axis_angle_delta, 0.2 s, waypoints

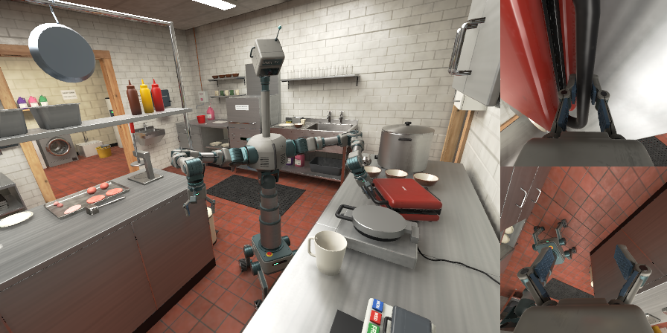R 460 -498 194, 0 0 -100, -18 -98 0, 96. L 458 437 74, 22 42 -88, -41 -78 -47, 20. Base. Camera 1336 -520 716, -90 27 -35, 31 95 -7

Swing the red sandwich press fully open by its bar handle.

right position: 0.0 0.0 0.0
left position: 0.0 0.1 1.2; rotation: 0.87 -0.49 0.00 1.0; gripper: 0.0
base: 0.0 0.0 0.0
